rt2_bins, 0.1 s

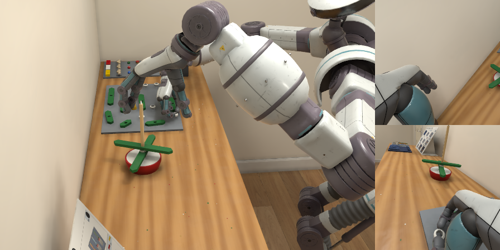R 727 -47 24, -36 10 -93, 27 96 0, 7, tips 24 37 132, 26 76 135, 9 54 89. L 575 643 422, 0 0 -100, -100 0 0, 119, tips 21 14 152, 30 -130 154, 6 -130 154. Base. Camera 276 1542 904, 21 -85 -49, -97 -25 1

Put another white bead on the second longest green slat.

0 129 140 139 128 128 128 255 128 128 128 128 128 128 128 128 127 128 128 128 128 128 128 0 128 128 128 128 128 128 128 128 128 128 128 128
